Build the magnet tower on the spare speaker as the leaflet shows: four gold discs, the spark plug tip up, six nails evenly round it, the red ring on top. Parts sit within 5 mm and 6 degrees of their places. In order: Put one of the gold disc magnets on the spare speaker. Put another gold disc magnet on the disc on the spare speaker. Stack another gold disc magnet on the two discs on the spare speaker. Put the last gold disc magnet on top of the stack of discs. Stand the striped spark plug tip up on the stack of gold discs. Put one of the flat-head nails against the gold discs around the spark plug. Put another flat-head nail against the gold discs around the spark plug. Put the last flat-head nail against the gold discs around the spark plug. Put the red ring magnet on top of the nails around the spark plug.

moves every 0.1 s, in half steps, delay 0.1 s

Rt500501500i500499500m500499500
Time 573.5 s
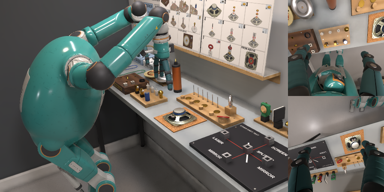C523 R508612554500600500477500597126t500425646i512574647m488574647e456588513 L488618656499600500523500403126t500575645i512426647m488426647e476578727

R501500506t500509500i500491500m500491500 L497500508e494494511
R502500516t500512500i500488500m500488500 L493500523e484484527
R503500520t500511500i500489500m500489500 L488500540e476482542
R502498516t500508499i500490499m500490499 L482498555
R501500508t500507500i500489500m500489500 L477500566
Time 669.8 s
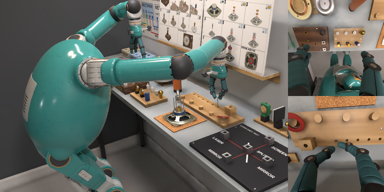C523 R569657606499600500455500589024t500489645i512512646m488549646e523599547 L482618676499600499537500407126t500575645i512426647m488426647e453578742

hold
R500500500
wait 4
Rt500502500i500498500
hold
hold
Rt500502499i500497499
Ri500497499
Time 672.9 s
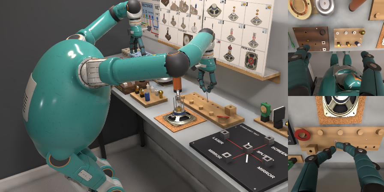C523 R551645603501600500452501587019t500492645i512507645m488549646e516592535 L482618676499600499537500407126t500575645i512426647m488426647e453578742

R411494483500494502500
R423494485500494502500
R436496489500496502500i500498499
R457496494500498502500
R475498496500498502500
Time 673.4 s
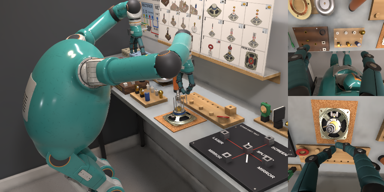C523 R530644599501600500447501585018t500492645i512506645m488549646e510589527 L482618676499600499537500407126t500575645i512426647m488426647e453578742

R490500497i500498499
R496500499
hold
hold
hold
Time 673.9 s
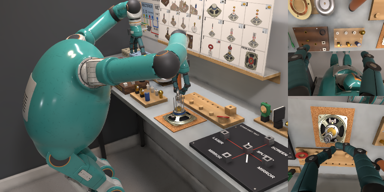C523 R528643598500600500447500585018t500492645i512506645m488549646e509589526 L482618676499600499537500407126t500575645i512426647m488426647e453578742

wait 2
R497510496
R495518491
R495518491
R497514494
R497510496
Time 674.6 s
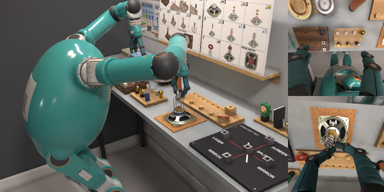C523 R527647597500600500447500585018t500492645i512506645m488549646e508590525 L482618676499600499537500407126t500575645i512426647m488426647e453578742

R500506498
hold
R500500500
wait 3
Rt500499500i500501500
hold
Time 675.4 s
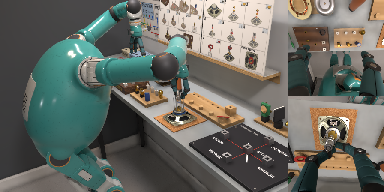C523 R526648597500600500447500585018t500492645i512506645m488549646e508590524 L482618676499600499537500407126t500575645i512426647m488426647e453578742

hold
Rt500499500i500501500
Ri500501500
hold
Ri500502500
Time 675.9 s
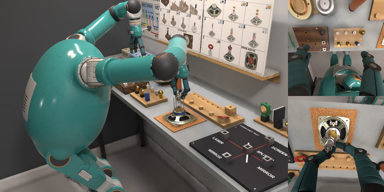C523 R527648597500600500447500585020t500490645i512507645m488549646e508590524 L482618676499600499537500407126t500575645i512426647m488426647e453578742

Rt500499500i500502501
Ri500502501
Ri500502501
hold
Ri500502500
Rt500487501i500515501m500477501
R500490502t500477500i500521500m500484500
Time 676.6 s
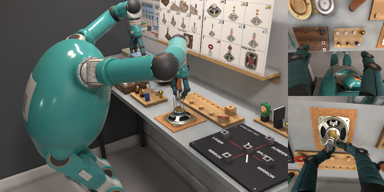C523 R527648597500600500447500585024t500487645i512513646m488546647e508590524 L482618676499600499537500407126t500575645i512426647m488426647e453578742

R503480506t500476501i500522501m500490500
R509470509500498500500t500484500i500516500
R517468508498496500500
R535484491495488505500e508494513
R551504474491478509500
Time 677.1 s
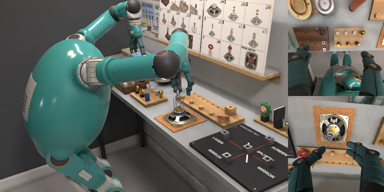C523 R531641597499600498443501582054t500464646i512536647m488535647e510588527 L482618676499600499537500407126t500575645i512426647m488426647e453578742

R559514463487472510500
R563518459485472510500
R563518459485472510500
R561518461485470510500
R561516461485470510500
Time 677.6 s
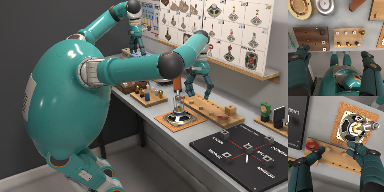C523 R547646586490598484423502563055t500463646i512536647m488535647e514592532 L482618676500600499537500407126t500575645i512426647m488426647e453578742

R563516459487472508500
R563518459487472508500
R561520461485472508500
R552526466487474508500e516506530
R539532474491480507500e514510524
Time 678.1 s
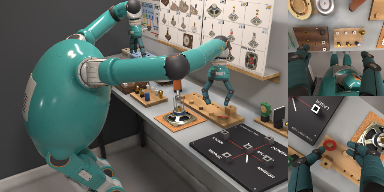C523 R564651575486594470409500541055t500463646i512536647m488535647e519596539 L482618676499600499537500407126t500575645i512426647m488426647e453578742

R522528487494488503500
R509522495
hold
R500504500
hold
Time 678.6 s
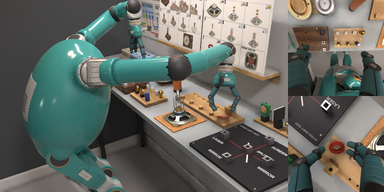C523 R567656573487593467407500536055t500463646i512536647m488535647e520598541 L482618676500600499537500407126t500575645i512426647m488426647e453578742

hold
hold
R500512500500502500500
R500526498500504500500
R498532498500506500500
R500530500500506500500
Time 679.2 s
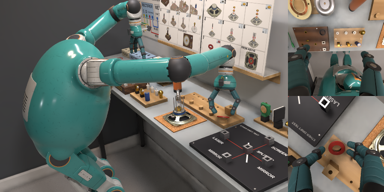C523 R567661572486593467408500539055t500463646i512536647m488535647e520600541 L482618676499600499537500407126t500575645i512426647m488426647e453578742

R500526500
R500518500
hold
R500502500
hold
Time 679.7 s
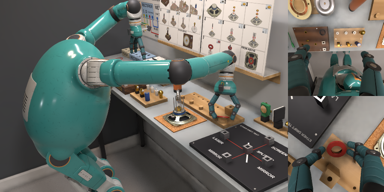C523 R567665572485593467408500540055t500463646i512536647m488535647e521602542 L482618676499600499537500407126t500575645i512426647m488426647e453578742

hold
Rt500506500i500495500m500495500
hold
Ri500495500m500495500
Rt500506500i500495500m500499500
Rt500501500i500495500
Rt500502499i500499500m500498499
Rt500505498i500497499m500495499
Rt500509498i500495499m500493499
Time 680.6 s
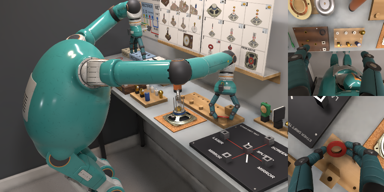C523 R567665572485593467408500540047t500468646i512531647m488533647e521602542 L482618676499600499537500407126t500575645i512426647m488426647e453578742

Rt500511498i500493499m500492499
hold
hold
Rt500509498i500493498m500491498
hold
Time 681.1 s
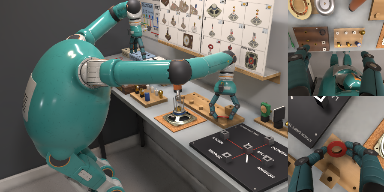C523 R567665572485593467408500540045t500470646i512530647m488532647e521602541 L482618676499600499537500407126t500575645i512426647m488426647e453578742

hold
R500486500
R498470500502502498500
R492460503505510495500
R486456504511518490500
